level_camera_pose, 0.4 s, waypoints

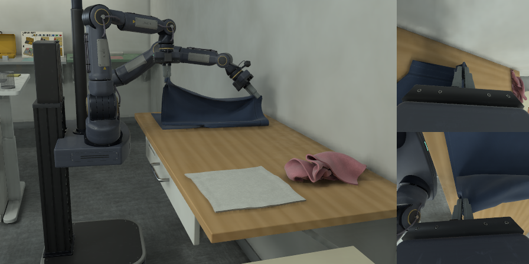R -128 287 1770, 4 99 -16, 97 0 23, 3. L 278 361 1846, 68 69 -25, 25 -54 -80, 5. Base. Camera 1354, 1 28 96, 100 -3 0
R468572692504599484597500523003 L570590711568569475525446420005 B500500500

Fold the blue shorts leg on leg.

R471566683504598483597500523004 L571588707567570477525449418004
